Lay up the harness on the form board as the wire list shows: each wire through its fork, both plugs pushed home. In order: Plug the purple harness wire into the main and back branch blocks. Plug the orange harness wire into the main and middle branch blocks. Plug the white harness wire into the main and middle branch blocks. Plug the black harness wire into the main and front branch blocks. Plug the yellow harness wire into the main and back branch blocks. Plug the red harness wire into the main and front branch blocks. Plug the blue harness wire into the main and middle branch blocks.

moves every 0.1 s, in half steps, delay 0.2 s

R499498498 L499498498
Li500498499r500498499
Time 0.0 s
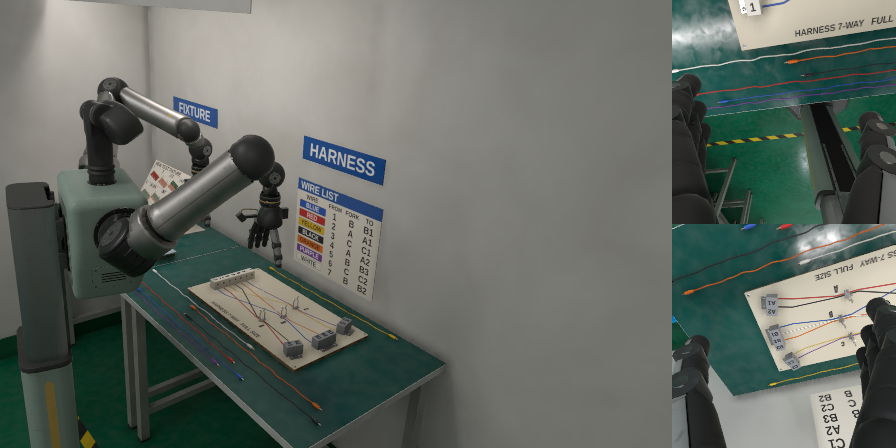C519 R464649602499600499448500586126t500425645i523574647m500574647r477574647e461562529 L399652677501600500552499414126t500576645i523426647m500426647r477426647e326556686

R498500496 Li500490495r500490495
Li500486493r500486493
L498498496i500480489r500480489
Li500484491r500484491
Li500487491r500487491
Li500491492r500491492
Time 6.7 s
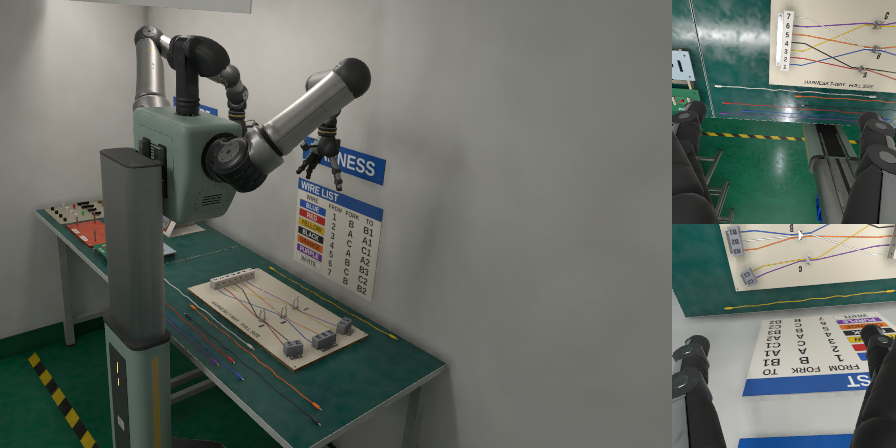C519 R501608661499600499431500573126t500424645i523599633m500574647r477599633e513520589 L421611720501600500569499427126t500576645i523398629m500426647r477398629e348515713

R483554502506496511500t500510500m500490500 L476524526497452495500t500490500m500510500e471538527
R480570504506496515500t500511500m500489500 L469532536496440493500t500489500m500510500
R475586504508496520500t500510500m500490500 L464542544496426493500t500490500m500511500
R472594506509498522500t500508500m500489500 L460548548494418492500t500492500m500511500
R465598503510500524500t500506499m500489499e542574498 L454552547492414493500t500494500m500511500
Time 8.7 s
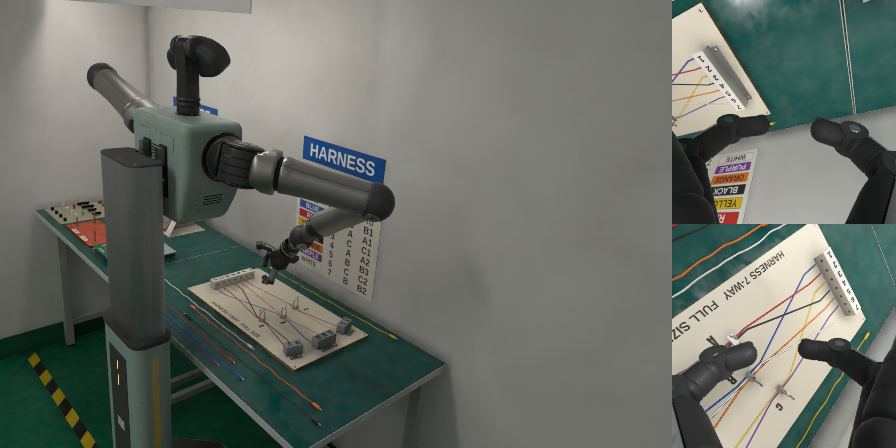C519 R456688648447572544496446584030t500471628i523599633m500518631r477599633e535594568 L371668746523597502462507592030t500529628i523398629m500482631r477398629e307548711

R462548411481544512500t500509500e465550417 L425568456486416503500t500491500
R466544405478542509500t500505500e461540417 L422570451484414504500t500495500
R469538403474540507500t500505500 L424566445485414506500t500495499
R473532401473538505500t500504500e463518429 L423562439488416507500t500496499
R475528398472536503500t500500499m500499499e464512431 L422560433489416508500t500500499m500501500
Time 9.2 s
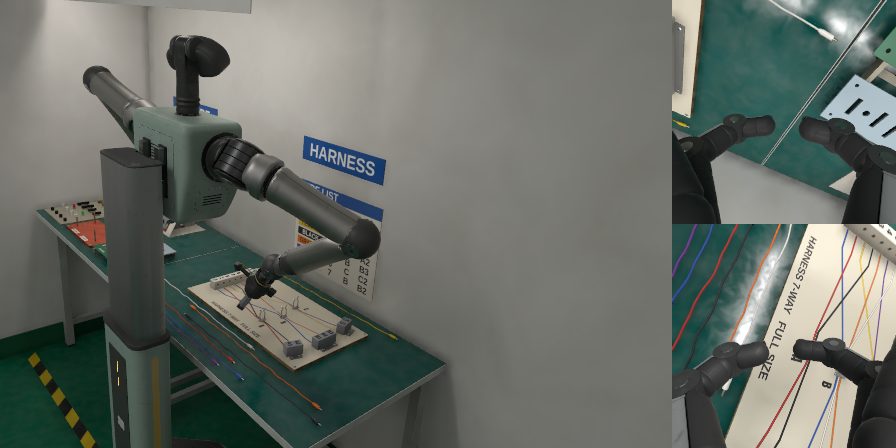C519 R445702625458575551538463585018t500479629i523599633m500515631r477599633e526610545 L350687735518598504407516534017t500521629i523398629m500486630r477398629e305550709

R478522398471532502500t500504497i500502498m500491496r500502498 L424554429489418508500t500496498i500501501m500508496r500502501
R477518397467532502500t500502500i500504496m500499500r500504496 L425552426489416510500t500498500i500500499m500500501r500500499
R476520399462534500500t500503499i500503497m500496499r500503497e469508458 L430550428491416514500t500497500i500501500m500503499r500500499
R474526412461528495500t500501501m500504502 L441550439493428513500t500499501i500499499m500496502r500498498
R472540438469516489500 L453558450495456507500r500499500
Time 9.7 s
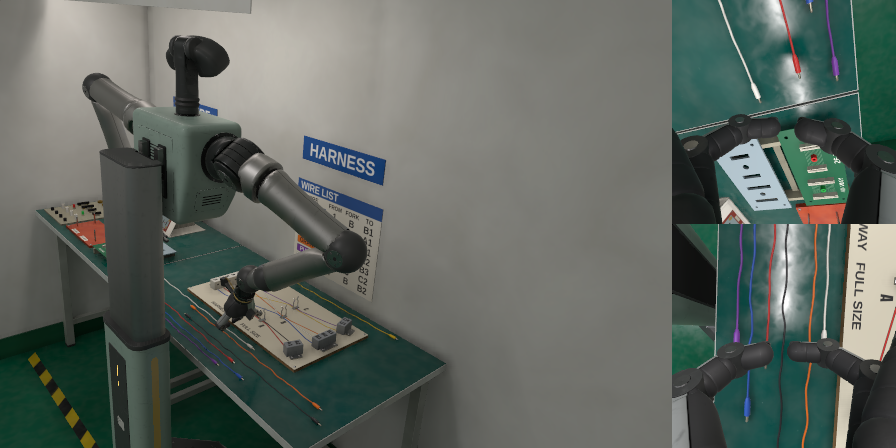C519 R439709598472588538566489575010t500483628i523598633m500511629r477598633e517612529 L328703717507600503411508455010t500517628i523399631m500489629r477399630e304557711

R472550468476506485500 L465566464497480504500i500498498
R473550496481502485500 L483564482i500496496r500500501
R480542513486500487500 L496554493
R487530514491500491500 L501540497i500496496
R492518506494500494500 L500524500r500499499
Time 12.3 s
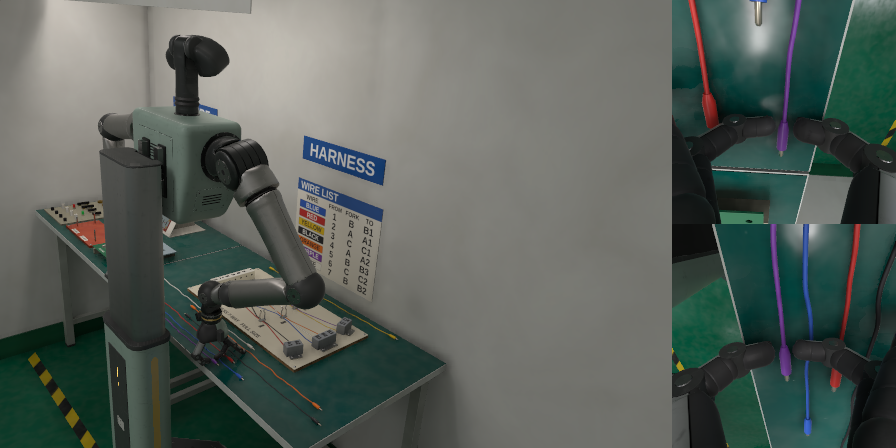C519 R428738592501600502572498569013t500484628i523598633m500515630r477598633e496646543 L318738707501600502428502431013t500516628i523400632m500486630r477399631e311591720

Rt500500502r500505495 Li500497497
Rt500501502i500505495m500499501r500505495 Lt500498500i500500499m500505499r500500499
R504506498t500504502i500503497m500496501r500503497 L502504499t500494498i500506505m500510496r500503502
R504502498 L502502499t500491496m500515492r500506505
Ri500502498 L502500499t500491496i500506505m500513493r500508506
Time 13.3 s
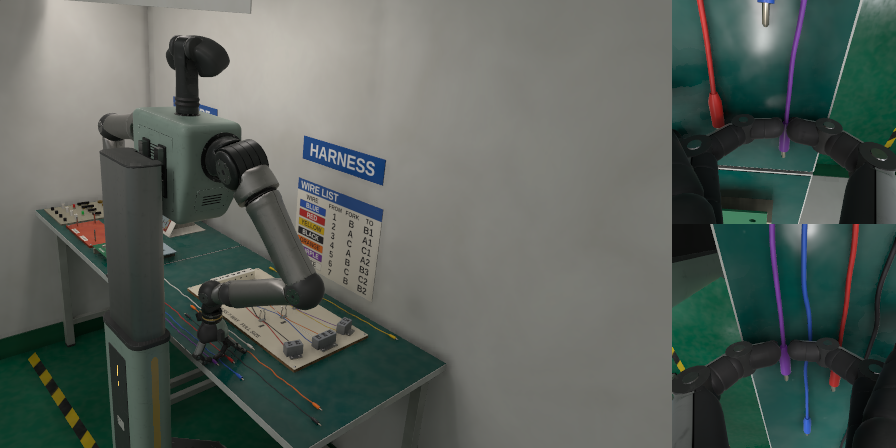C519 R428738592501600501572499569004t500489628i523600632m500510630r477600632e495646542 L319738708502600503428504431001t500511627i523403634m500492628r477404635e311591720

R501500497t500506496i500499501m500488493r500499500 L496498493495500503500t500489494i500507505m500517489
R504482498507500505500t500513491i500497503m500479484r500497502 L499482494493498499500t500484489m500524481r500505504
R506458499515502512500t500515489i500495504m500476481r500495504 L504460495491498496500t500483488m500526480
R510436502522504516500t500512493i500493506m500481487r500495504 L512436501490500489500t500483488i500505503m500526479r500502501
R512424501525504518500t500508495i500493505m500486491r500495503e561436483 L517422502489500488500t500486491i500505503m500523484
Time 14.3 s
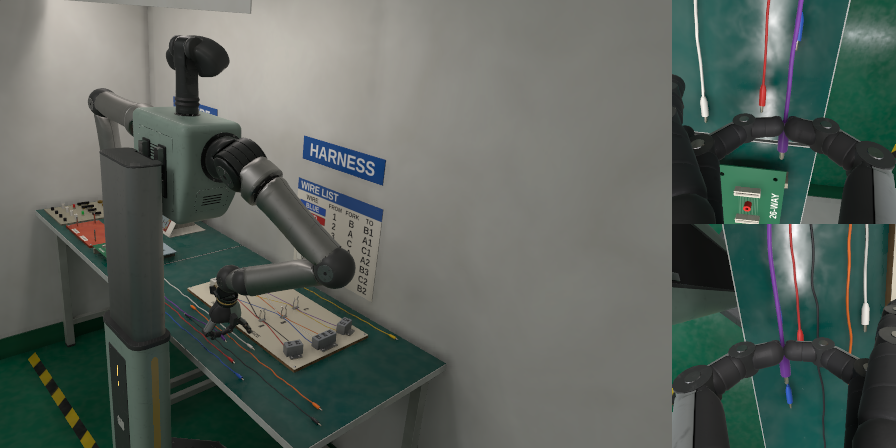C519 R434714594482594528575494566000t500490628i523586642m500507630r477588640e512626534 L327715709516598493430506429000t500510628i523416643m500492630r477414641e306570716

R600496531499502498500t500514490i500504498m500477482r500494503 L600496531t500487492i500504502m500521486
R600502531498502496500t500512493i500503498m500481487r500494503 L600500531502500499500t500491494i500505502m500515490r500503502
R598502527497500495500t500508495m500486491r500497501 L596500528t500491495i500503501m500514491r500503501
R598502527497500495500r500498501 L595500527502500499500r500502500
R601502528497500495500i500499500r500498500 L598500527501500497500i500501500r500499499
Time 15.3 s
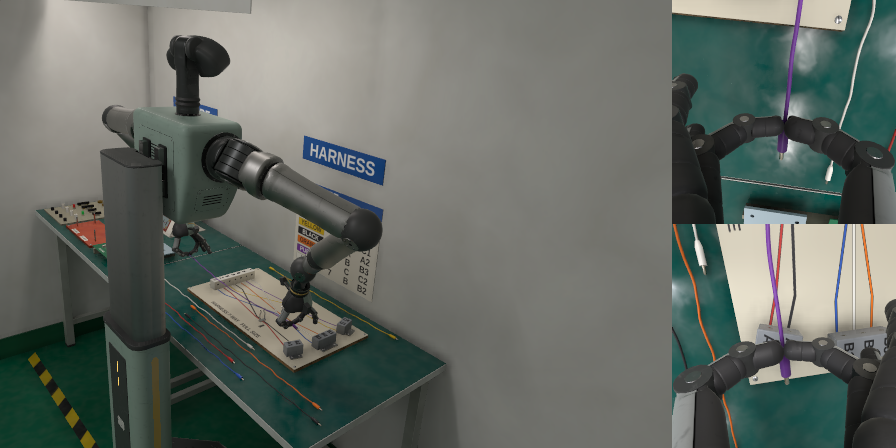C519 R488711610488595528575490565000t500491628i523585642m500507630r477577645e525600533 L380712726521597493430510429000t500509629i523424646m500492631r477421645e313584723

R599500529497500495500e514492527 L598498527502500499500
R596500528497500495500e513494529 L596498528504500498500e564544527
R596500528497500495500i500500499e513496529 L596500528
R598500527499500494500e513496534 L597500530
R593506526497500495500i500500499 L591504527502500499500
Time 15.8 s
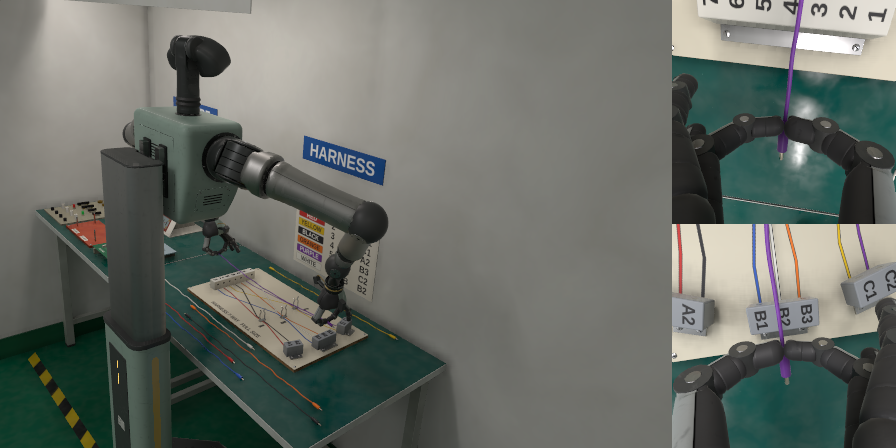C519 R515712619493596525575488565000t500491628i523580645m500507630r477577645e528597539 L407712734522597495430512429000t500509629i523424646m500492631r477422645e328598730

R571522519497500495500i500498501 L569520520
R547540512 L546540514
R522550504 L519550506502500499500
R504550500 L504550500
R496538500 L500540496t500489493i500499499m500517488
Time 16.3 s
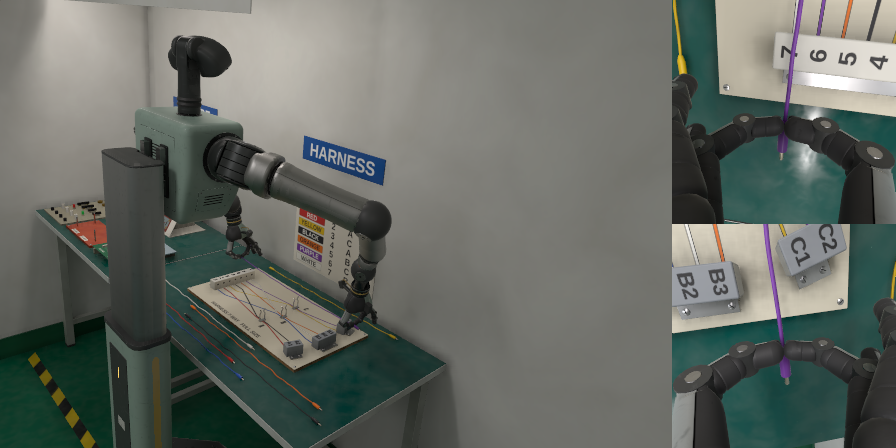C519 R535718624496597524574487566000t500491628i523578645m500507630r477577645e531599548 L427719740522597495430513429000t500509629i523424646m500492631r477422645e345609734

R491524505 L503524492t500491495i500499500m500514491r500501500
R486498512 L509498486
R482474521 L518474479
R472468537502494499500 L527466465t500491494
R460476553500486500500e509498543 L530476450e518500504
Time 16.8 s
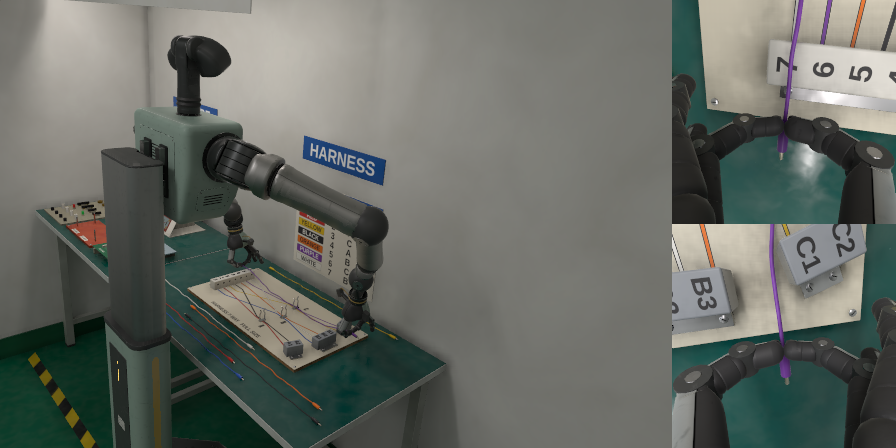C519 R533724626496597524574487566000t500491628i523577645m500507630r477577645e530604553 L429725738523597496431513429000t500509629i523422645m500492631r477423645e349614733

R454488567500480500500e509504568 L536488440e529510503
R455498578500476500500 L537500437e533520498
R453504579500472500500 L538506435e536526495
R454508576500474500500 L536508436
R464524560500480500500 L527522448
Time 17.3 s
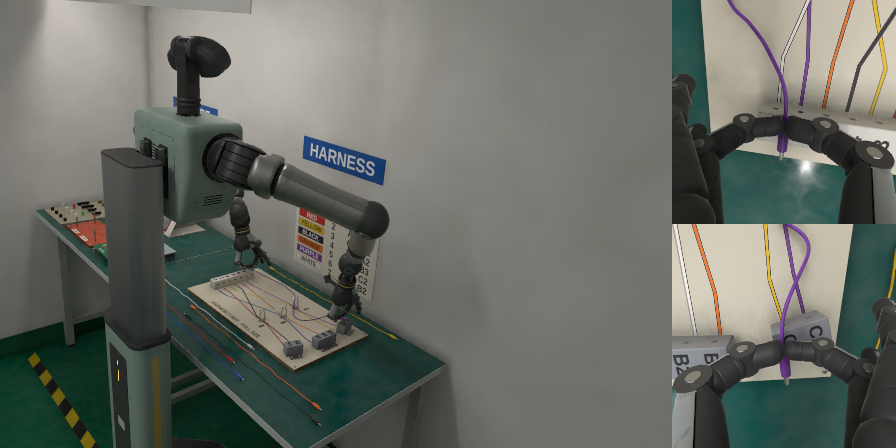C519 R523721643492597523562487577000t500491628i523577645m500507630r477577645e532604565 L438721724523597496431513429000t500509629i523423646m500492631r477423645e354615733

R475538538500484500500 L517536464
R487542518 L506542481
R499534503 L498536496
R503520496 L496520502
hold
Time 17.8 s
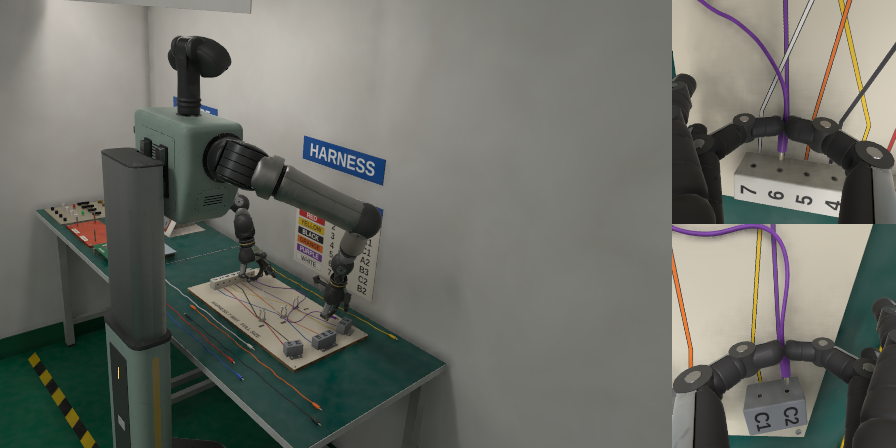C519 R516729655489597521550487585000t500491628i523577645m500507630r477577645e529611581 L443729714523597496431513429000t500509629i523423646m500492631r477423645e361623730

hold
hold
hold
hold
R498496496
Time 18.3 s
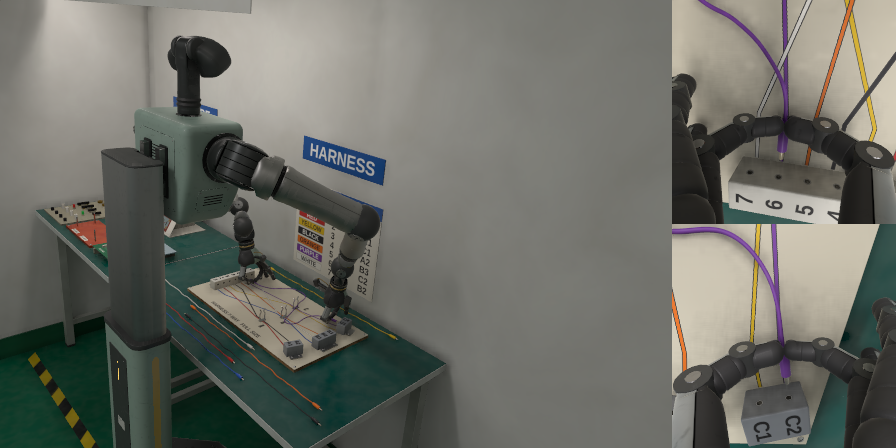C519 R516731655489597522551487585000t500491628i523577645m500507630r477577645e529613581 L443731714523597496431513429000t500509629i523423646m500492631r477423645e361624730

hold
R498498496
hold
hold
R499496498498500496500 L496494500503502501500
R502492499496500493500 L493490504505502504500
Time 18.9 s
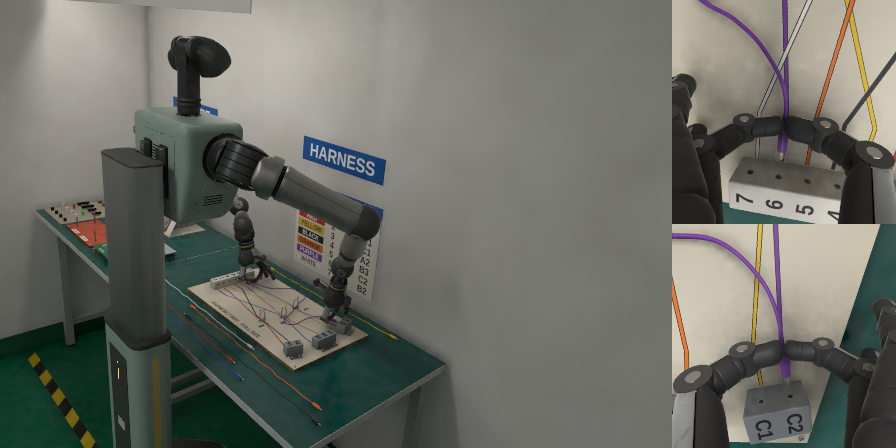C519 R516731655489597522551486585000t500491628i523577645m500507630r477577645e529613581 L443731714523597496431513429000t500509629i523423646m500492631r477423645e361624730

R504490498495500491500 L491490505506502506500
R505492497495500491500 L491492505507504505500
R504496495496500493500 L491496505
R503500496 L493498504
R503502496 L495502503501500502500
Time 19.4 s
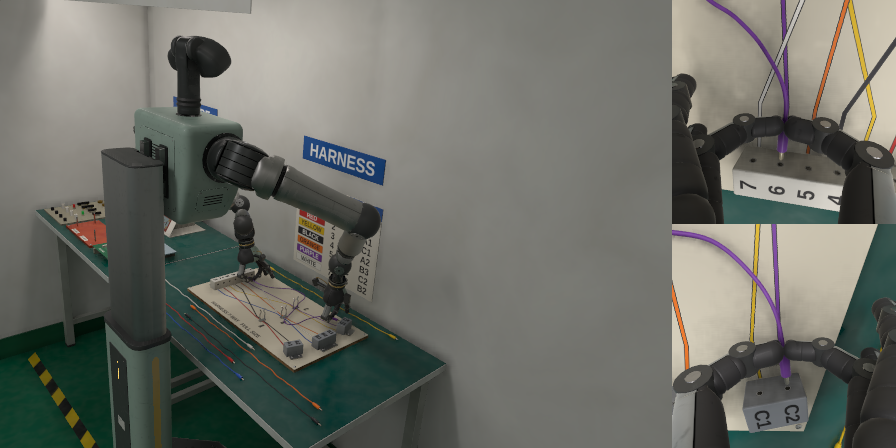C519 R517729655495598519550486586000t500491628i523577645m500507630r477577645e529612582 L442729715520598499429514431000t500509629i523423646m500492631r477423645e362623730

R504504495 L495504503
R506502494 L493502504
R508500494 L491500505
R508498494 L492498506
R510496493t500510494m500484490 L490496507t500490493m500516489
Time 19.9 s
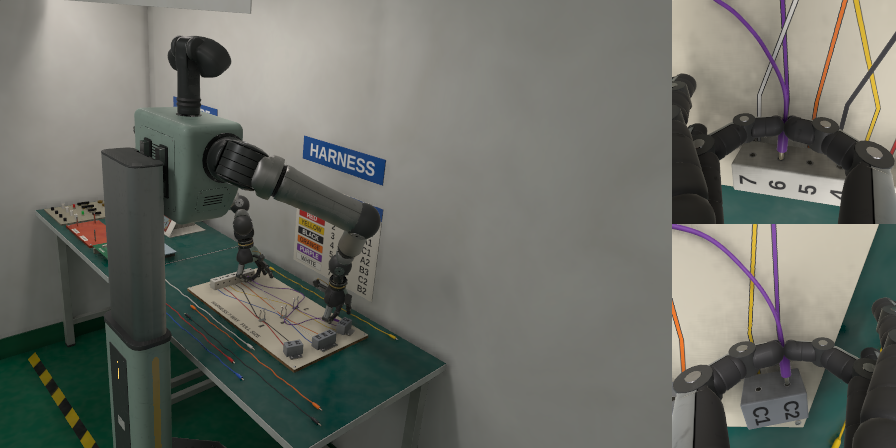C519 R519730654496598518550486586000t500491628i523577645m500507630r477577645e529612583 L440730717519598500428514432000t500509629i523423646m500492631r477423645e361623730

Rt500511492m500482487r500501500 Lt500488492m500519487
R506498494t500513491m500479485 L493498504t500486490m500522484
Rt500515489m500476481 Lt500485489m500524481
Rt500517488m500474479 Lt500483487m500526478
R506498494499500498500t500519486m500472476 L494498506t500481485m500529475
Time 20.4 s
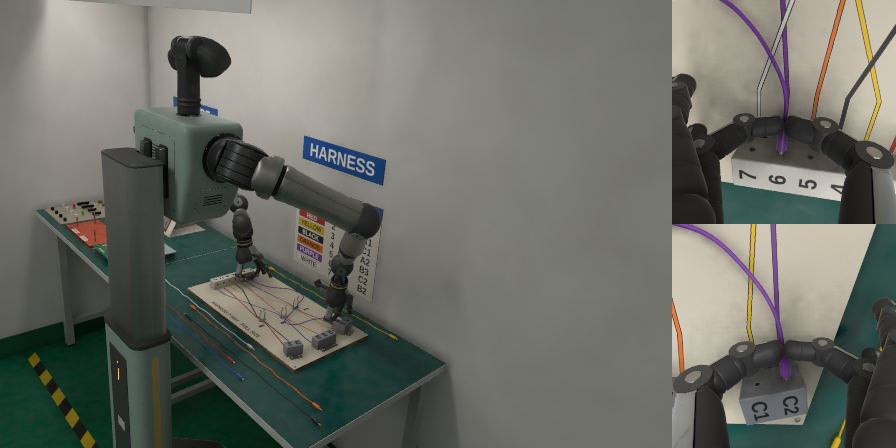C519 R520730653496598518549486586000t500491629i523577645m500507631r477578645e529612582 L439730718519598500428514432000t500509629i523423646m500492631r477423645e360622731

R511498492 L489500510504496503500
R517498489498500496500e502492504 L485500515505496504500
R522500486497500495500e502492504 L480500517505496504500
R526500484e503494501 L477500521505498504500
R526500484497502495500 L477500521505498504500
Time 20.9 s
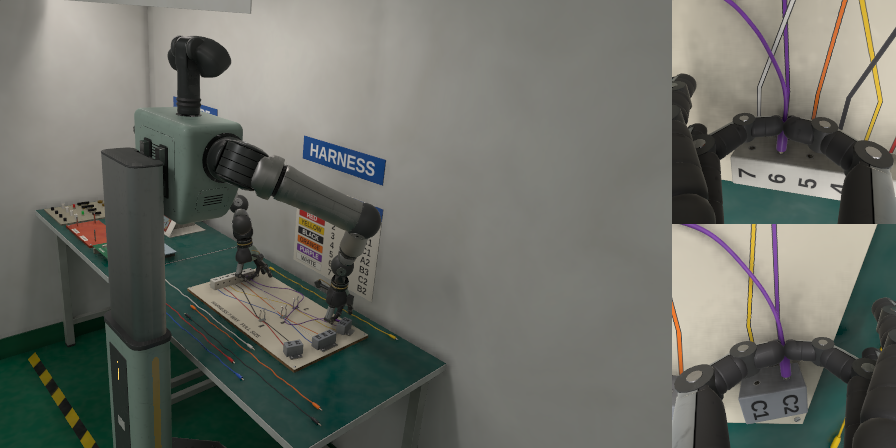C519 R520730653496598518549486586000t500491629i523577645m500507631r477578645e529611582 L439730718518598501429514431000t500509629i523423646m500492631r477423645e360623731

R531500481 L475502525506498506500
R531500481497502495500 L475502525
hold
hold
R515500490499502498500t500517487i500503499m500474478r500502499 L486500512501500502500t500483487i500497499m500527478r500497499
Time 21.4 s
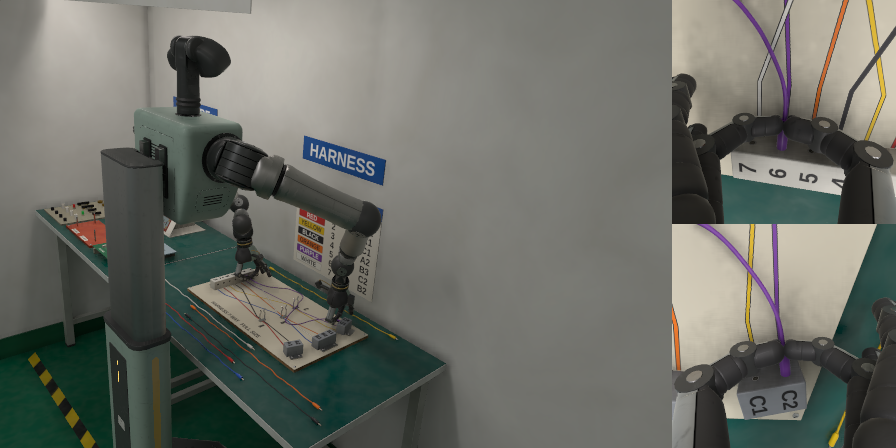C519 R521730652497598517548486587000t500491629i523577645m500507631r477578645e529611583 L438730719516599503429514431000t500509629i523423646m500492631r477423645e361623731

R501498497500500500500t500508493i500512493m500485489r500511494 L496498500500500500500t500492493i500488493m500515488r500488494e502494504
R499498498t500497499i500518489m500501498r500514492 L497498499t500503499i500486492m500500497r500485492
Rt500493501i500516490m500507500r500518489 L497498499t500508500i500481487m500494499r500482489
Rt500492500i500513491m500509500r500516489 Lt500508500i500487491m500493499r500484489
R499494498i500509493m500509501r500512491 L497494499t500507500i500489492m500492500
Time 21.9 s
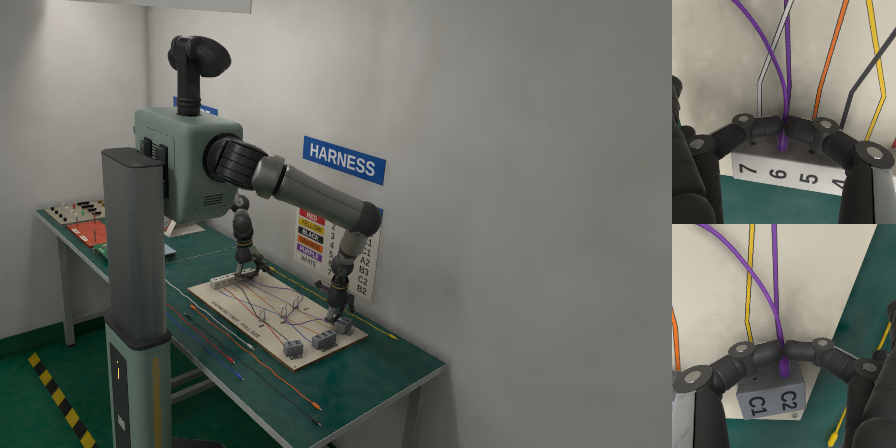C519 R521730653498599517548486587000t500489629i523590639m500508630r477588639e529611583 L438730719516599503429514431001t500510629i523412640m500491630r477411639e362622731

R498472496t500496500i500507494m500504500 L496472497t500503500i500494495m500497501r500494495
R499450489t500499500m500501500 L493450495i500496497
R495446464498502501500m500499500 L483446482499500498500t500499500r500499499
R488456434497506499500t500501500 L472458468496500497500
R486474410497508499500m500499500e509476432 L462476454r500498498
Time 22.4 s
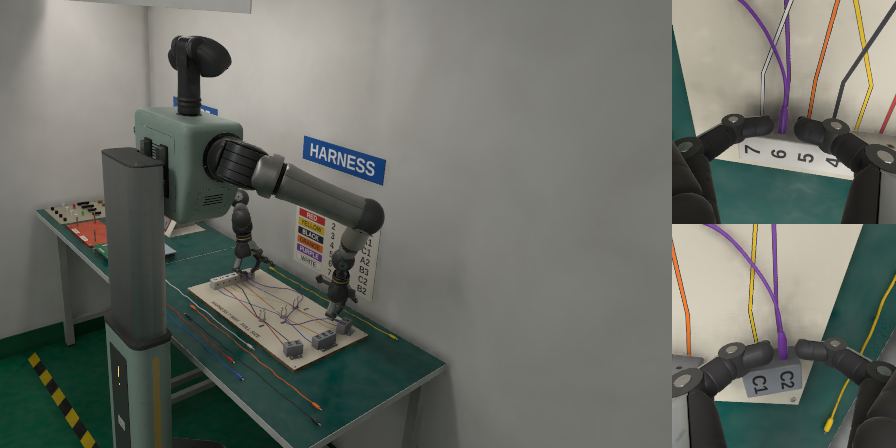C519 R521723651498599517548486587015t500483629i523602629m500516631r477602629e531608580 L437723718517599503429514431014t500517629i523398630m500485631r477399631e359620732

R484492397496508500500e505480427 L456490446496502497500
R484500393494510501500 L455498445496502497500
R482500394494510501500 L455500449496500497500
R483498391496510500500 L455500449495500496500
R484498393496508500500 L454500447495500496500
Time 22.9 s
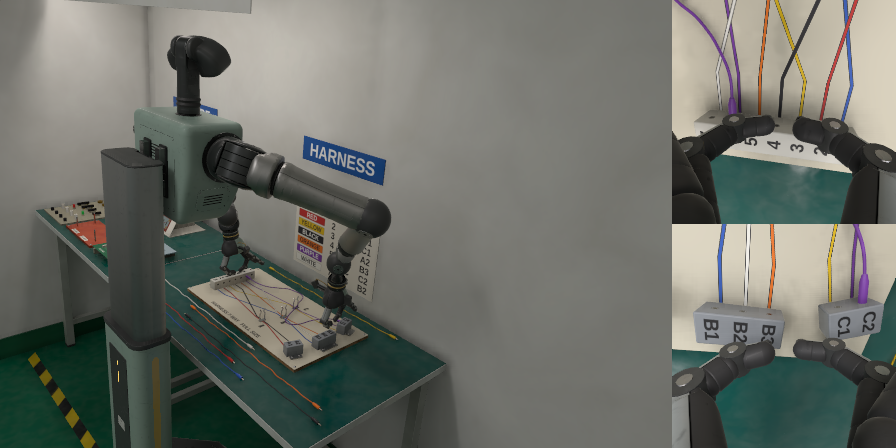C519 R517719626499599513555490583013t500484629i523602629m500515631r477602629e533602560 L427719706519598499429513431013t500516629i523397629m500485631r477399631e349617732

R482498394496508500500 L454500447496500497500
R483500391495510498500e480476427 L453500446496500497500e469490494
R482500394494510501500 L454498447495500496500
R483498396494510501500 L454500447
R482498394496510500500 L454500447496500497500
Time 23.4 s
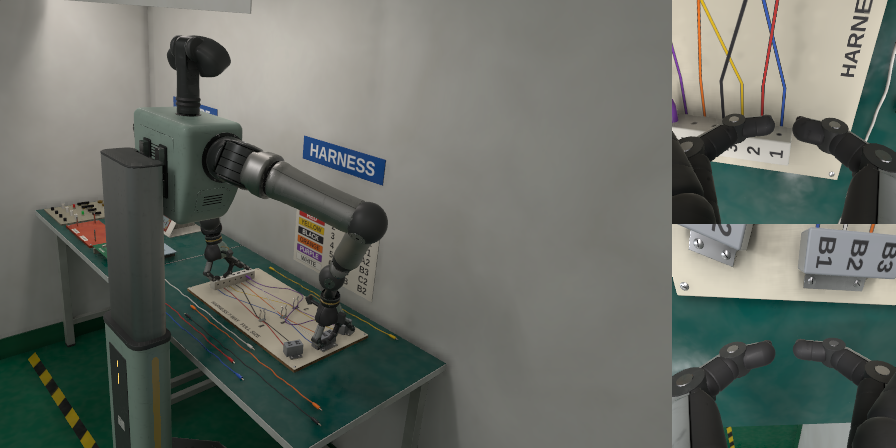C519 R513719596501600509562493578013t500484629i523602629m500515631r477602629e528597537 L414719692522598496429513430013t500516629i523397629m500485631r477399631e339615729

R484500393495508498500 L454500447494500497500
R482498394495508498500 L455500449
R482498394496510500500 L455500449496500497500
R484502397496510500500 L458502450
R487510407496508500500 L462508450
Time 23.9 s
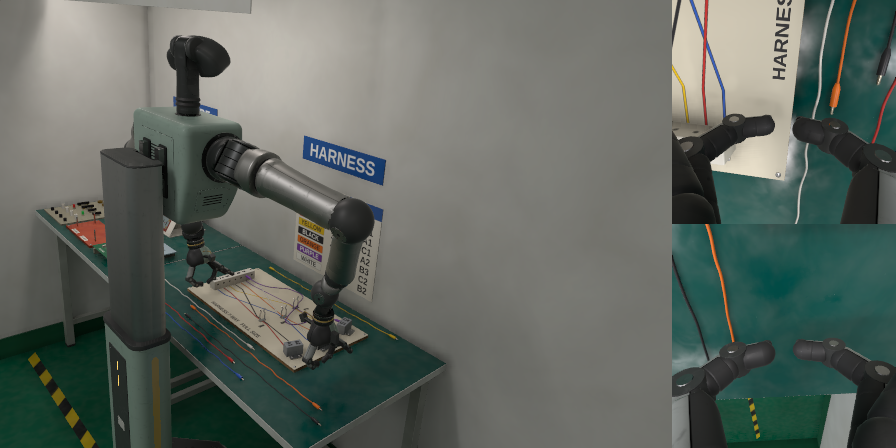C519 R509719568501600504569496573013t500484629i523602629m500515631r477602629e518589518 L402719677524597492430512430013t500516629i523397629m500485631r477399631e329613726

R489520436 L478518462504500503500
R493526461497504499500 L492526472507500505500
R497518486 L501518486
R498506496 L500506496
hold
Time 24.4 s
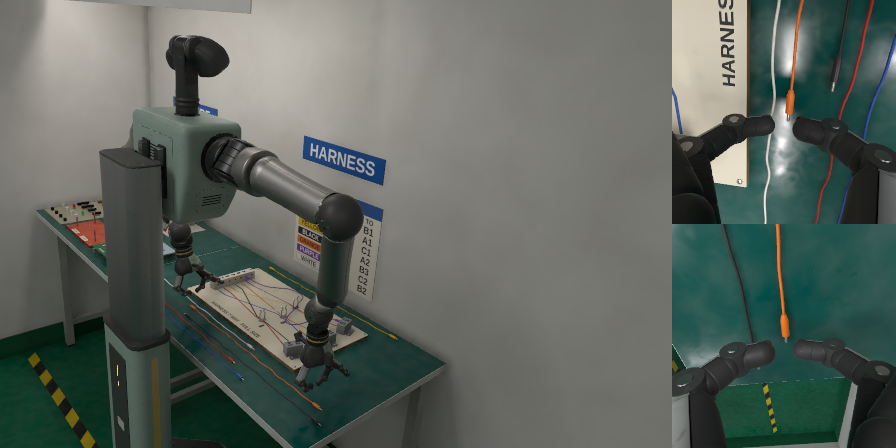C519 R506723549501600501573498569013t500484629i523602629m500515631r477602629e511585510 L396723667522597495429512430013t500516629i523397629m500485631r477399631e327617721

R497498499
hold
hold
R498500501 L497500499
R499500503
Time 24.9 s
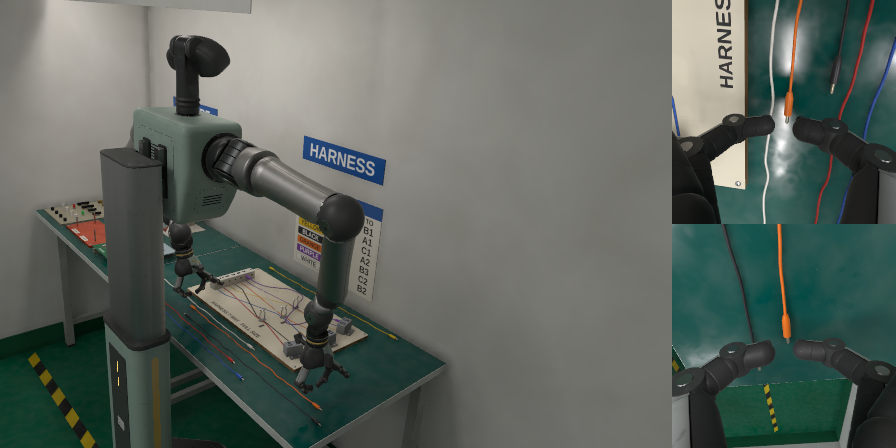C519 R506724549501600501573498568013t500484629i523602629m500515631r477602629e512585510 L396724667522597495429512430013t500516629i523397629m500485631r477399631e327618721

hold
hold
hold
R497518499500498500500 L501520497506500508500e527526499
R498538501 L506542494515500515500
R499548503 L511550492518498517500
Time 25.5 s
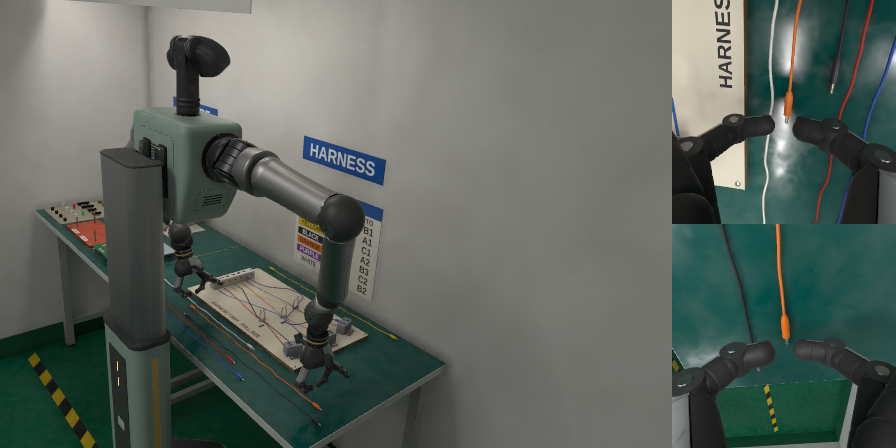C519 R506724550501600501573499568013t500484629i523602629m500515631r477602629e512586510 L396724667522597495429512430013t500516629i523397629m500485631r477399631e327618721

R501548502 L509546491517498516500
R500540500 L503538494512500510500
R496526497502498499500 L498528496505500504500
R495518498 L496522500
R497514499500500500500e497518504 L496516502
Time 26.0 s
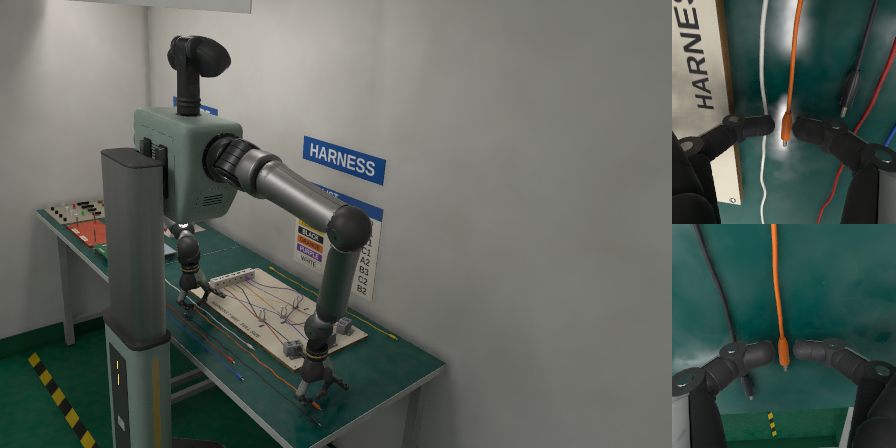C519 R507736550501600501572499569013t500484629i523602629m500515631r477602629e517594518 L398735666509599508428512431013t500516629i523397629m500485631r477399631e338632717

R499508503 L498510501r500498499
Rt500499501 Lt500501502m500501500r500498498
Rt500502500i500498502m500495498r500498502 Lt500502503r500498498
R499506503t500505498i500496503m500489495r500494505 Lm500502500r500499499
Rt500508496i500494505m500485492 Lm500501500
